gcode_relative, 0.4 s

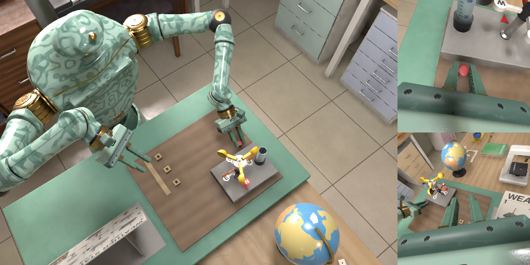R 576 -128 357, 77 28 -58, 34 -94 0, 22. L 653 232 43, 70 -20 -69, -27 -96 0, 20. Camera 940 -242 1201, -34 31 -89, 73 69 -4

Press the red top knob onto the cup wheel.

T2 G91 G1 X4.5 Y-5.3 Z72.6 A-0.1 B0.0 C0.5 S11.9
